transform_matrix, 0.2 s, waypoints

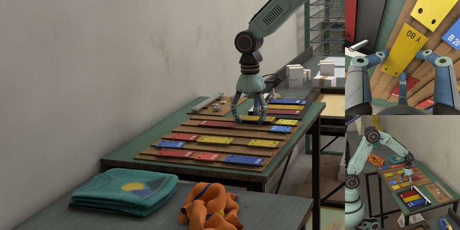R 427 -21 26, 0 0 -100, -2 100 0, 65, tips 0 -41 147, 34 21 146, -34 21 146. Base. Camera -177 1688 559, 45 -85 -27, -89 -45 -7
matrix: -1.000 -0.018 -0.001 0.427 -0.018 1.000 -0.002 -0.021 0.001 -0.002 -1.000 0.026; gripper: 0.065; thumb: 0.000 -0.041 0.147; index: 0.034 0.021 0.146; middle: -0.034 0.021 0.146
base: 0.000 0.000 0.000

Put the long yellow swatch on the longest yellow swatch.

matrix: -1.000 -0.018 0.000 0.427 -0.018 1.000 -0.002 -0.023 0.000 -0.002 -1.000 0.051; gripper: 0.049; thumb: 0.000 -0.036 0.146; index: 0.030 0.018 0.145; middle: -0.030 0.018 0.145
